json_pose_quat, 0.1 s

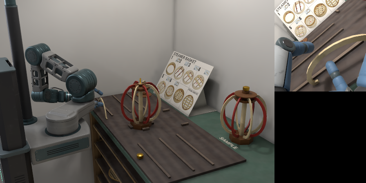R 353 279 85, 96 -21 -19, -21 -7 -98, 40, tips 0 -30 157, 123 0 139, 0 30 158, -124 0 139. Base. Camera -287 -1317 753, 45 82 -35, 87 -49 -2
{"arm": {"position": [0.353, 0.279, 0.085], "rotation": [0.371, -0.516, 0.574, -0.516], "gripper": 0.040, "thumb": [0.000, -0.030, 0.157], "index": [0.123, 0.000, 0.139], "middle": [0.000, 0.030, 0.158], "ring": [-0.124, 0.000, 0.139]}, "base": [0.000, 0.000, 0.000]}

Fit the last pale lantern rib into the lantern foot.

{"arm": {"position": [0.351, 0.281, 0.089], "rotation": [0.306, -0.561, 0.642, -0.424], "gripper": 0.041, "index": [0.124, 0.000, 0.138], "ring": [-0.124, 0.000, 0.138]}}
